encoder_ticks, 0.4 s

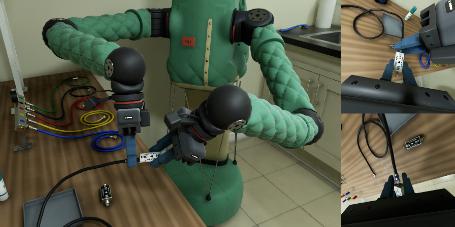R joints 95 17 -91 75 -96 77 122, 962 61 136, 27 13 -95, -85 -43 -30, 22. L joints 61 25 -34 79 -92 90 -14, 942 112 143, 4 -73 -68, -81 -42 40, 24. Torso joints 551. Camera 1458 335 534, -84 -30 -45, -33 94 -1
3128,2247,1017,2906,958,2923,3437,22,2741,2334,1657,2943,1005,3076,1887,24,551

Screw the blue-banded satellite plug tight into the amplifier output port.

3102,2331,1007,3063,725,2709,3598,22,2722,2255,1742,2737,1289,3188,2114,0,552
